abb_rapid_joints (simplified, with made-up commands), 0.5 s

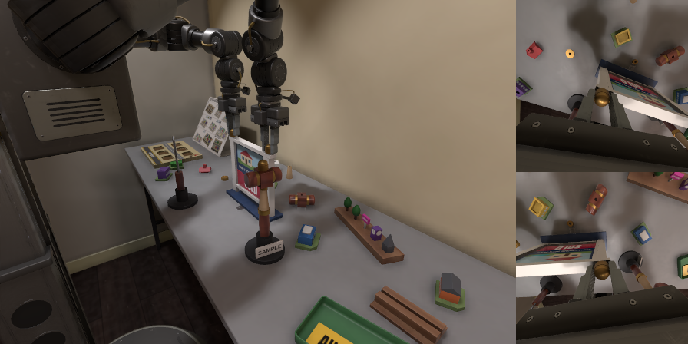R joints 121 -3 -147 106 -28 17 -173, 497 -95 244, 0 0 -100, 8 -100 0, 26. L joints 96 19 -101 99 -80 4 173, 518 135 247, 0 0 -100, 5 -100 0, 26. Torso joints 814. Camera 15 -683 489, 55 74 -39, 80 -61 -3
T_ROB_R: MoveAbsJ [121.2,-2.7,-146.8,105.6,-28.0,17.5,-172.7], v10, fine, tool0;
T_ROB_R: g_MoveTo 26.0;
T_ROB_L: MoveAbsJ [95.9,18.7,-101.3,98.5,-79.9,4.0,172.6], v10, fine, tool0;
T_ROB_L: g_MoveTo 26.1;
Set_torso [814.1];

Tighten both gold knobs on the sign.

T_ROB_R: MoveAbsJ [114.8,4.6,-132.3,104.2,-46.1,15.2,-146.7], v150, fine, tool0;
T_ROB_R: g_MoveTo 0.0;
T_ROB_L: MoveAbsJ [102.0,17.6,-111.3,100.3,-70.6,8.0,143.4], v80, fine, tool0;
T_ROB_L: g_MoveTo 0.0;
Set_torso [812.6];
